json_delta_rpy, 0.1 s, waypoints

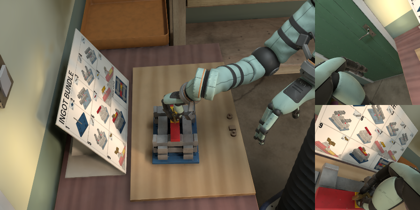R 503 -366 136, 1 1 -100, 39 -92 0, 7, tips 8 27 103, 15 44 103, -1 51 106. L 469 -35 403, 0 0 -100, -100 0 0, 81, tips 13 10 103, 18 -89 104, 3 -90 105. Base. Camera 885 228 962, -33 -59 -74, -84 54 -5

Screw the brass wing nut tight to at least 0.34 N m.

{"right": {"position": {"x": 0.5, "y": -1.4, "z": 0.1}, "rotation": {"roll": -0.4, "pitch": 0.6, "yaw": -23.8}, "grip": 0.00, "thumb": {"thumb_x": 9.6, "thumb_y": 25.9, "thumb_z": -10.9}, "index": {"index_x": 1.0, "index_y": -11.2, "index_z": -4.9}, "middle": {"middle_x": 4.9, "middle_y": -17.2, "middle_z": -7.8}}, "left": {"position": {"x": -0.3, "y": 0.1, "z": -0.1}, "rotation": {"roll": -0.1, "pitch": -0.1, "yaw": 0.0}}, "base": {"forward": 0.8, "left": 0.1, "turn_left": 0.0}}
